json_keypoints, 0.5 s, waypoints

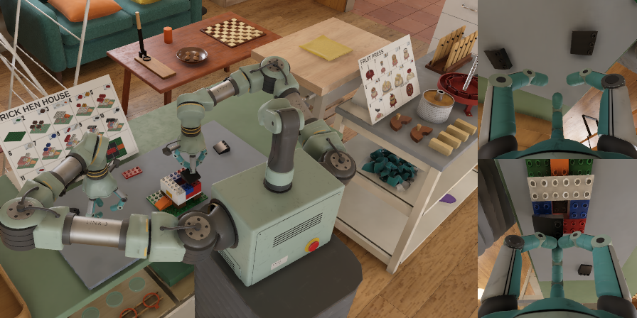R 425 10 963, 0 0 -100, 92 -40 0, 4, tips 0 -9 133, 9 5 133, -9 5 132. L 405 313 950, 0 0 -100, -41 -91 0, 32, tips 0 24 133, 21 -12 133, -21 -12 132. Base. Camera -549 553 1965, 61 -46 -65, -56 -83 6
{"right": {"points": [425.2, 9.7, 1082.7, 414.5, 14.3, 962.7, 436.2, 4.8, 962.7], "thumb": [0.0, -9.0, 132.6], "index": [9.3, 5.1, 132.6], "middle": [-8.7, 4.9, 132.3]}, "left": {"points": [404.8, 313.2, 1069.7, 394.4, 289.1, 949.7, 415.8, 336.7, 949.6], "thumb": [0.0, 24.1, 132.7], "index": [20.7, -12.2, 132.5], "middle": [-20.9, -11.9, 132.3]}, "base": [0.0, 0.0, 0.000]}

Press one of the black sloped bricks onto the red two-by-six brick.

{"right": {"points": [424.1, 11.2, 1079.3, 414.9, 15.0, 959.3, 433.4, 7.4, 959.4], "thumb": [0.0, -0.5, 126.1], "index": [-2.8, -1.8, 122.6], "middle": [3.2, -1.2, 121.6]}, "left": {"points": [404.8, 312.9, 1069.7, 394.3, 288.8, 949.8, 415.8, 336.5, 949.7], "thumb": [0.0, 24.1, 132.8], "index": [20.6, -12.0, 132.6], "middle": [-20.8, -11.7, 132.4]}}
